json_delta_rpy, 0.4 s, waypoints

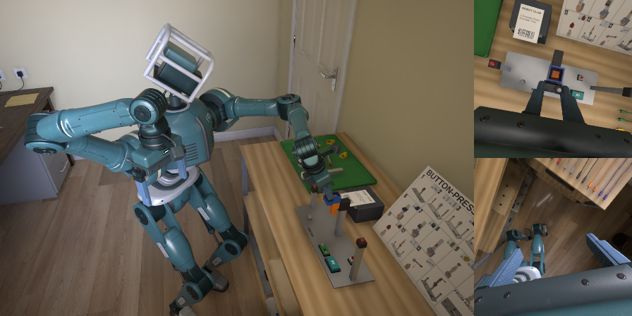R 326 -351 437, 0 0 -100, 0 -100 0, 110. L 589 81 226, 30 31 -90, 72 -70 0, 28. Base. Camera 824 -741 916, -49 67 -56, 82 57 -4

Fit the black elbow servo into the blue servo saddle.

{"right": {"position": {"x": 2.0, "y": 0.3, "z": -0.5}, "rotation": {"roll": 0.0, "pitch": 0.1, "yaw": 0.0}}, "left": {"position": {"x": 1.9, "y": 1.7, "z": -20.5}, "rotation": {"roll": -0.8, "pitch": 0.9, "yaw": -0.1}, "grip": 0.00}, "base": {"forward": 0.1, "left": 0.0, "turn_left": 0.0}}
